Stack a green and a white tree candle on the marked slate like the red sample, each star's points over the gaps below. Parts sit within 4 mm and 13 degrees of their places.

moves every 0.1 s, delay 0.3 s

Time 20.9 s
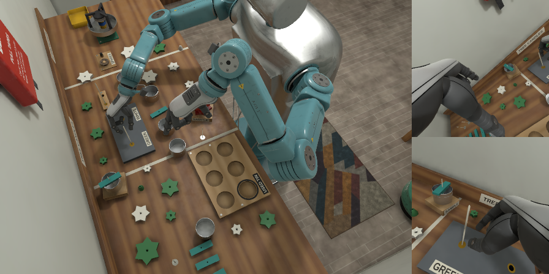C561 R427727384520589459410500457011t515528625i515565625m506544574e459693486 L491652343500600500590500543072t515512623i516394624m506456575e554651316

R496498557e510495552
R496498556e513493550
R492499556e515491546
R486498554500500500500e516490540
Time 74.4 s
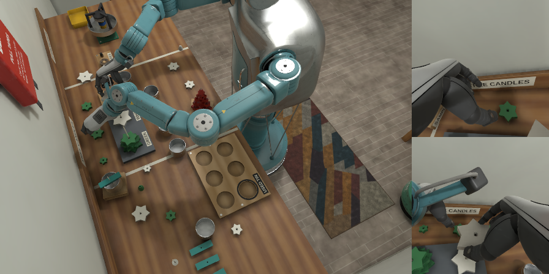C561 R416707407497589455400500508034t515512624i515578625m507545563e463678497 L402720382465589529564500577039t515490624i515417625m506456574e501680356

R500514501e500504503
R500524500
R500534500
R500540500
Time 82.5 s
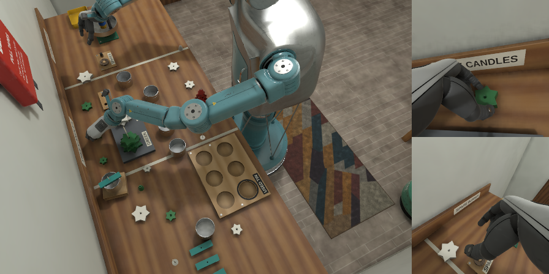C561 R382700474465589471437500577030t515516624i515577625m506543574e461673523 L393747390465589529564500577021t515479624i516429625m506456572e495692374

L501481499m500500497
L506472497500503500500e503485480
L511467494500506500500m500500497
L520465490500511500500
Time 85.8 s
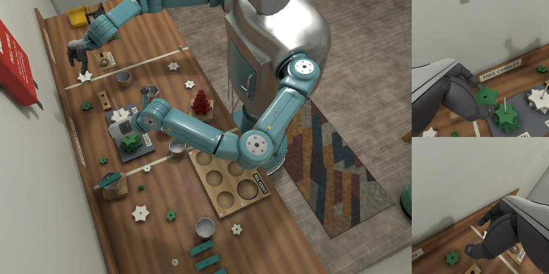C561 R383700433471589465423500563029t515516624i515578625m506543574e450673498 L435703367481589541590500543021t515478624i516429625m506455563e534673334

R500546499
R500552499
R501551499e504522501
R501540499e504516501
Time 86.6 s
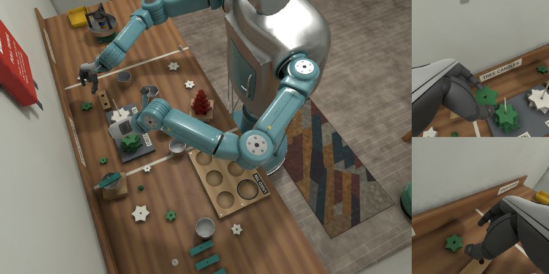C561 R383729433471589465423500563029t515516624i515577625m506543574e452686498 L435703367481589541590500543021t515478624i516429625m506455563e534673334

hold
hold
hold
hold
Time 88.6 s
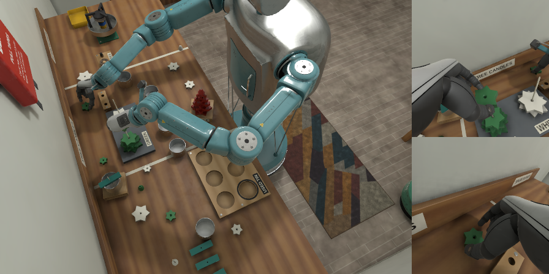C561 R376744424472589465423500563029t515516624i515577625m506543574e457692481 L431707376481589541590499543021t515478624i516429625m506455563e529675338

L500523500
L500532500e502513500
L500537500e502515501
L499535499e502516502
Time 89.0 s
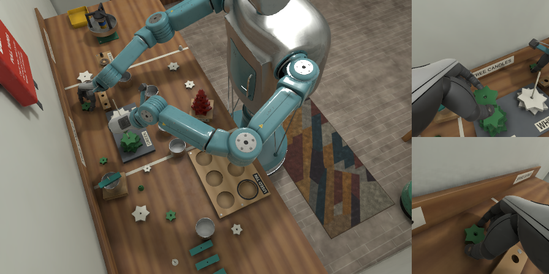C561 R376747424472589465423500563029t515516624i515577625m506543574e458693480 L431712377481589541591499542021t515478624i516429625m506455563e529678338

L500525500e501512502
L500514500
L500505500
hold
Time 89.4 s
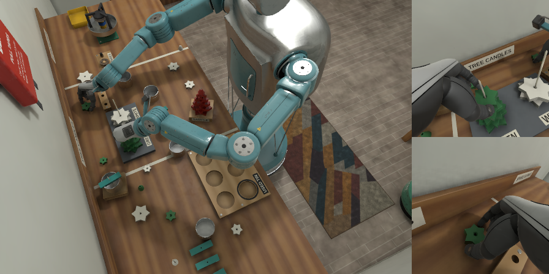C561 R376747424471589465423500563029t515516624i515577625m506543574e458693480 L430726377482589541591499542021t515478624i516429625m506455563e530684338

hold
Rt500505500i500495500 Lt500495499i501505499
Lt500501500i500501500
Ri500495500 Li500499500
Rt500504500i500495500 Lt500501500i500498500
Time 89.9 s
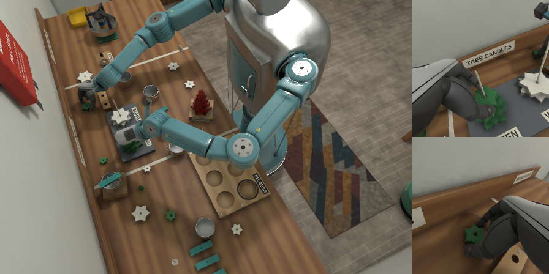C561 R376747424471589465423500563029t515516624i515577625m506543574e458693480 L430730377481589541591499542021t515478624i516429625m506455563e530686339

Rt500504500i500495500 Lt500502500i500497500
Rt500504500i500495500 Lt500503500i500497500
Rt499500500i500499500 Lt500506500i500494500m500501504
Rt500504499i501496499m500500499 Lm500501507
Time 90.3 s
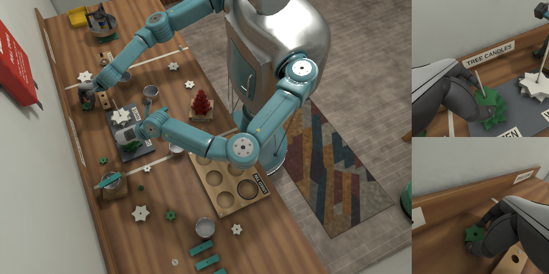C561 R376747424471589465423500563021t515521624i515571625m506543574e458693480 L431730377481589541591499542024t515480624i516427625m506455563e530686339

Rt500508498i501492498m500500497 Lt500504500i499496500m500502507
Rt501509498i501491498 Lm500500506
Rt501510498i501490498m500500497 Li500499500m500500504
Rm500500497 Lm500499503
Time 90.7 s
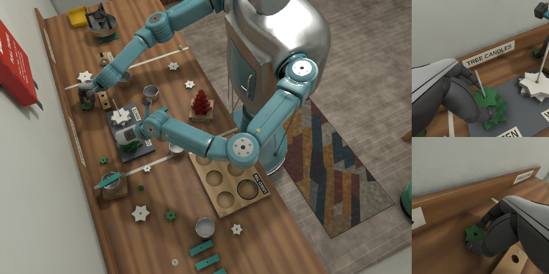C561 R376747424471589465423500563019t515523624i515569626m506543574e458693480 L431730376481589541591499542031t515485624i516422625m507456567e530686339

R500495500m500500497 L500496500
R500486500m500500497 L500488499
R503476496500499500500 L503477494
R508469488500497500500m500500497e494485505 L507466486
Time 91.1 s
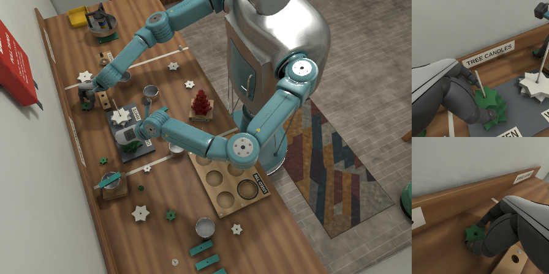C561 R376747424471589465423500563017t515524624i516568625m506544570e458693480 L430730376481589541591499542034t515487624i515420625m506457573e530686339

R515468478500494500500e495484502 L513469477500497500500
R521472469500490500500m500500497e498488497 L521484468500494500500
R526477463500488500500e501491492 L528499461500491500500
R528478461500488500500 L532507457500489500500
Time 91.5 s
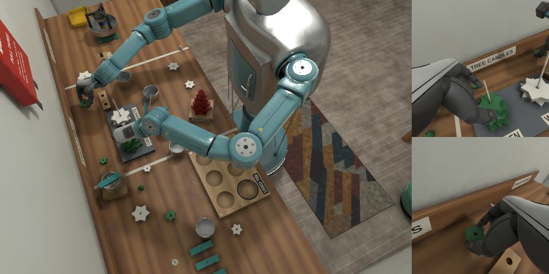C561 R378738422472589464421500562017t515524624i516568625m506544567e456689482 L432721374481589541591500542034t515487624i515420625m506456574e531682337

R529477463500488500500m500501498 L533511456500488500500
R531477465500488500500 L533511456500488500500
R535477471500488500500 L533511456500488500500e539499487
R539477475500488500500 L533511456500488500500e538497489
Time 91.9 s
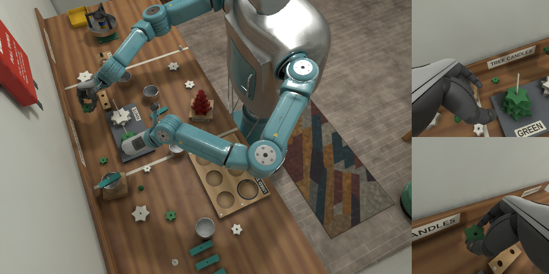C561 R388727408478589460413500549017t515524624i516568625m506544564e456685479 L442718358476589538585500553034t515487624i515420625m506456574e544680329

R542477481500488499500 L533511456500488500500
R544478485500488499500e496491506 L532512456500488500500
R544477488500488500500 L532511456500488500500
R545478490500488500500 L533511456500488499500
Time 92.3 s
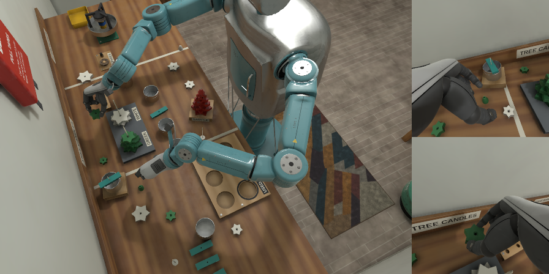C561 R403717395484589457406499533017t515524624i516568625m506545563e456682477 L456722339469589534574500567034t515487624i515420625m506456574e561680323

R539481491500489499500 L533510456500488499500
R529486493500492499500 L533511456500488500500
R517492495 L529510462500490500500
R507496497500498500500 L522508470500492500500
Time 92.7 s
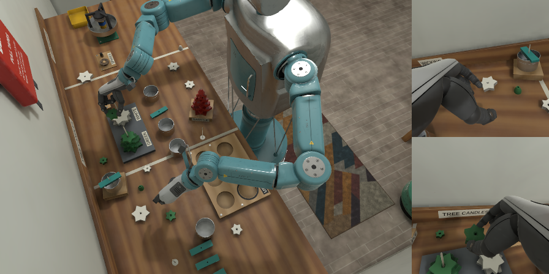C561 R422708389492589455401500516017t515524624i516568625m506545563e455679479 L470727320464589528561500579034t515487624i515420625m506456574e575680321

R501499499 L513505482499495500500
L505502493
hold
hold
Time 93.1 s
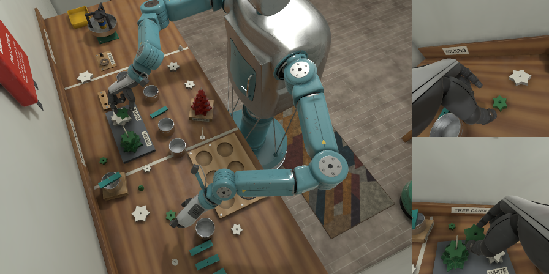C561 R431704387496589455400500508017t515524624i516568625m506545563e455677478 L482731304460589523549500587034t515487624i515420625m506456574e585679321

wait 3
L499500500
hold
Rt502510498
hold
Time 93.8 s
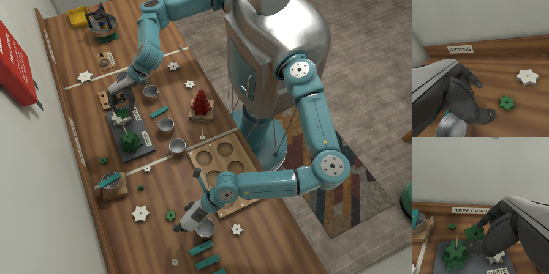C561 R431704387496589455400500508017t515524624i516568625m506545563e455677479 L483732302460589521547501588034t515487624i515420625m506456574e586679322

hold
R500503493 L493504505t500495500i500505500
R500506486 L485509509501499500500e484503499
R500507481 L480514511i500505500
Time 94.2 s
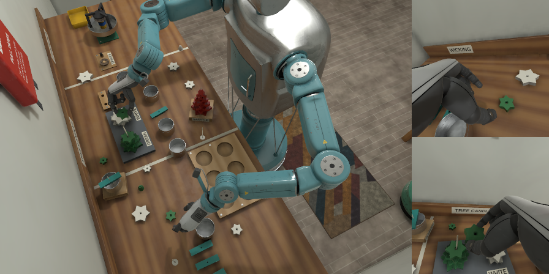C561 R431704387496589455400500508017t516524624i516568625m506545563e455677479 L483732302460589521547501588034t515487624i515420625m506456574e586679321

R499506481 L480515510500498500500i500502500
R500505486 L486517508t500494500i500506500m500500498
R500505492 L491518505t500501500i499500500m500500501
R500506497 L496518503t500497500i500504500m500501500
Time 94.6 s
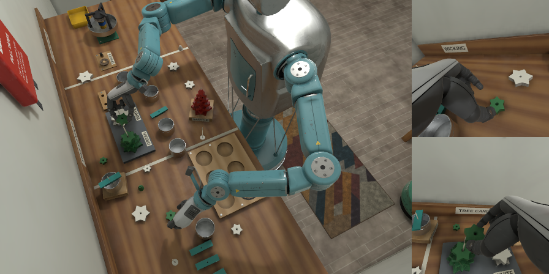C561 R431706381496589455400500508017t516524624i516568625m506545563e457678474 L476736306460589521546500589027t515482624i515425625m506456574e581680321

R500508499 L499517501t500501500i500498500m500500501
R500511500 L500514500
R500514500e500504501 L500509500
R500520500e500506501 L500504500
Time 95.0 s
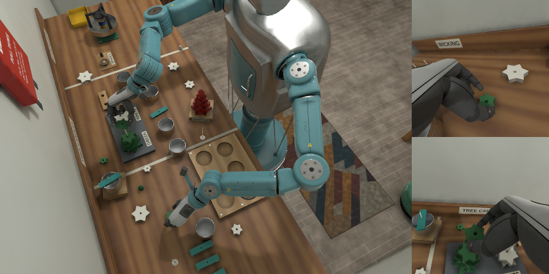C561 R430708378496589455400500508017t516524624i516568625m506545563e459678470 L473743308460589521545500589023t515480624i515428625m507457574e575684322

R499525500
R500529500
R500528500
R500521500
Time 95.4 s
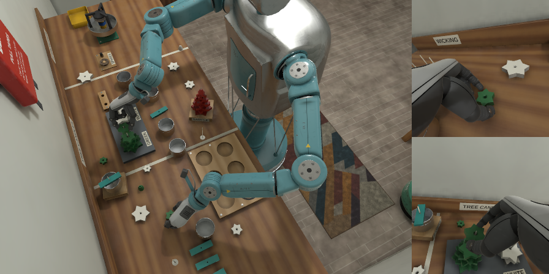C561 R431715378496589455400500508017t516524624i516568625m506545563e459681471 L473747308459589521545500589025t515481624i515426625m507456574e575686322

R500512500
R500505500 L500500500
hold
hold
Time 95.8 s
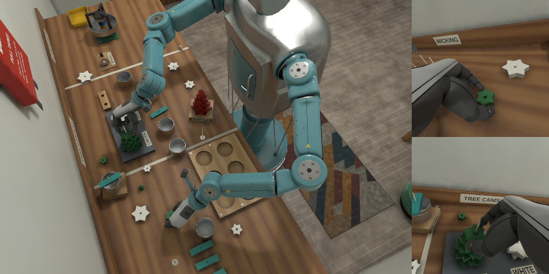C561 R430726378496589455400500508017t516524624i516568625m506545563e460687471 L473747308460589521545500589025t515481624i515426625m507456574e575686322

hold
Rt500505499i500495499 Lt500496500i500505500
Rt501500500i500499500
Rt500499500i500501500 Lt500496500i500505500
Rt500498500i500502500 Lt500497500i500505500
Rt500498500i501502500 Lt500497500i500505500
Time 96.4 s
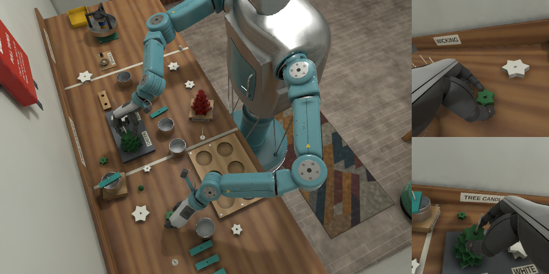C561 R430726378496589455400500508017t516524624i516568625m506545563e460688471 L473747308459589521545500589024t515480624i515427625m507456574e575686322

Rt500497500i501503500 Lt500497500i500505500
Rt499492500i500509500m500499504 Lt500497500i500505500
Rt499487500i499514500m500498507 Lt500498500i500503499
Rt499490500m500499509 Lt501494499i501506498m500500498
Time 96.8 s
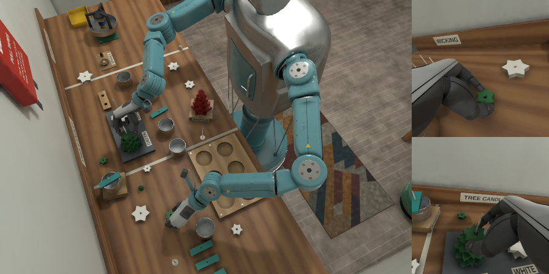C561 R430726378496589455400500508021t517522624i516570626m506545563e460688471 L473747308460589521545500589016t515476624i515433625m507456574e575686322

Lt501490498i502509497m500500497
Rm500501504 Lm500500497
Rt500499500m500501503 Lt501489498i501509498m500500497
R500496500m500500502 L500495500m500500497
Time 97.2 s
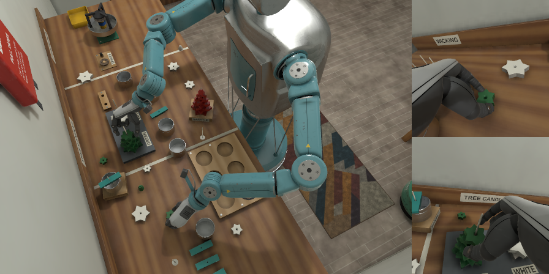C561 R430726378496589455400500508037t515511624i515583626m506543569e460688471 L473747308459589521545500589015t515475624i515435625m507456574e575686322

R500488500 L500485500m500500497
R500477505 L497476504500501500500i501510497m500500497
R500467513e491482511 L493470512500503500500
R494463524 L485469522500507500500m500500497
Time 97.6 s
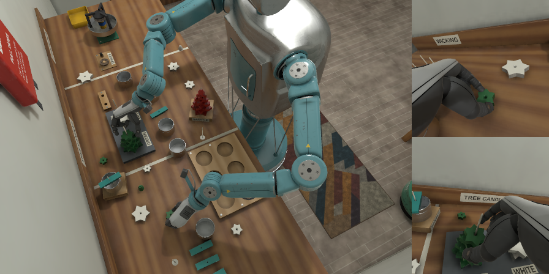C561 R430726378496589455400500508041t515508624i515585626m506544574e460687471 L473746308460589521545500589013t515474624i516435625m507456570e575686322

R485466533 L478473532500510500500
R477473539501501499500 L474477539500512499500m500500497e477495501
R472478541 L472478542500513499500e476493501
R471484543 L472477541500514500500
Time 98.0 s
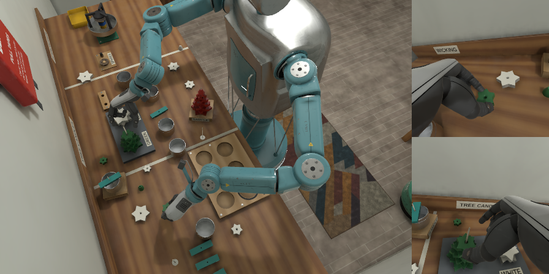C561 R430713383496589454400500508041t515508624i515585626m506543574e456681476 L470734312460589522550500587013t515474624i515435625m507456566e574683322

R470491544500500500500e492496541 L472477541500513500500m500499499
R470499544e496500542 L473477541500513500500
R470506544500501500500e499504541 L473477542501513500500
R470513544e501507538 L472477541501513500500
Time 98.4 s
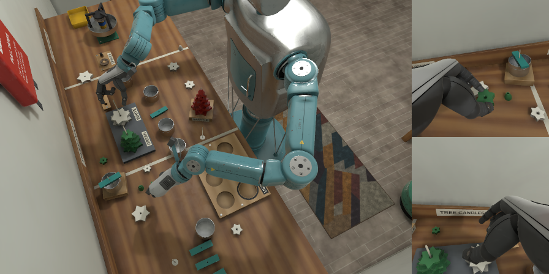C561 R419704400496589455400500509041t515508624i515585626m506543574e451678491 L459725330466589529565500576013t515474624i515435625m507456563e564680322

R470518543e502508536 L472478541500513500500
R470519542500501500500e504508534 L472478541500513501500
R471520542e506509532 L473478541500513501500
R471519543e507507529 L476480536500511500500
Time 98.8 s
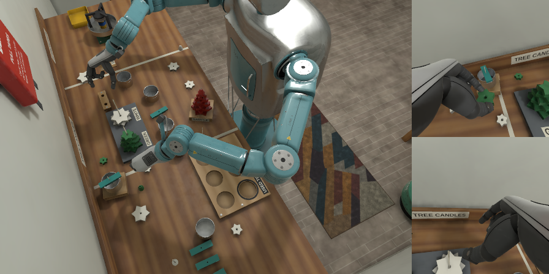C561 R406706419496589455400500510041t515508624i515585626m506543574e450679508 L448715348472589536578499562014t515474624i515435625m507455563e551678326

R471520543e507506526 L482485527500508500500
R471519542e507505523 L489491516500505501500
R472519542500501500500e507505520 L496497506
R472518542e506504517
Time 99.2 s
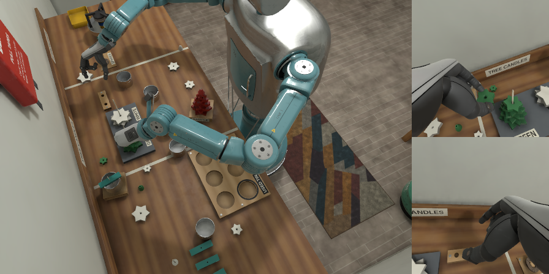C561 R394714437496589455401501510041t515508624i515585626m506543574e452682522 L437706365479589540588499547014t515474624i515435625m507455563e537674332

R471519542e505504513 L500499500500500500500
R471520542e504504509
R471519542500501501500e503504505
R475516537
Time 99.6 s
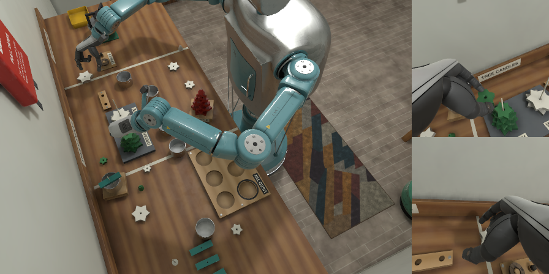C561 R381722455496589455401501511041t515508624i515585626m506543574e455684530 L434704369480589541590500543014t515474624i515435625m507455563e533673334

R481513528
R488508517
hold
hold
